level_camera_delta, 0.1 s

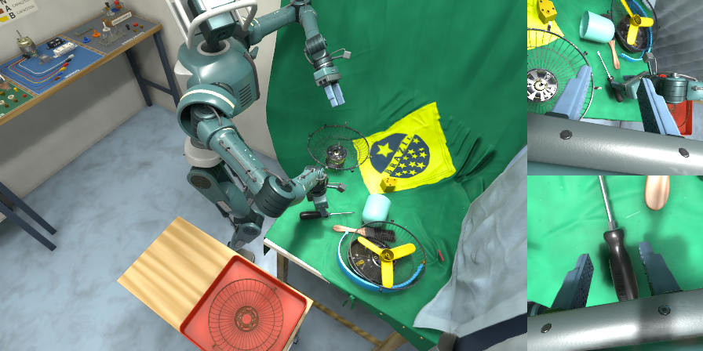R 190 1030 654, 25 97 0, 4 -1 -100, 50. L 235 714 888, 36 66 -66, -56 -42 -72, 50. Base. Camera 1820, -3 78 62, 100 4 0

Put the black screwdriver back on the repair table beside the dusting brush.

R492467499500500500500 L500500500 B500500500
